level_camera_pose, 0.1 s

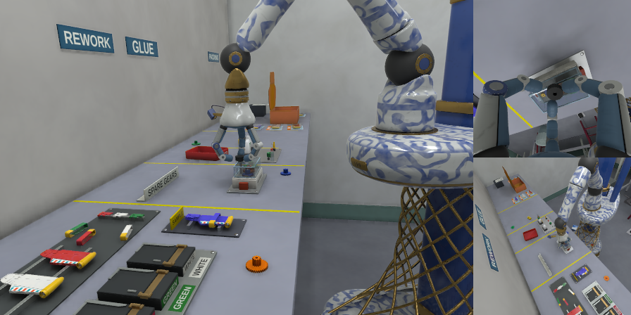R -3 216 825, -1 100 1, 94 0 34, 34, tips 0 -25 133, 22 13 132, -21 13 133. Base. Camera 282, -1 25 97, 100 4 0
R499554456499600501594500534034t500500500i500500500m500500500 B500500500

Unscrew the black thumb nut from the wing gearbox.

R499554456499600501594500535032t500503500i498498500m502498500
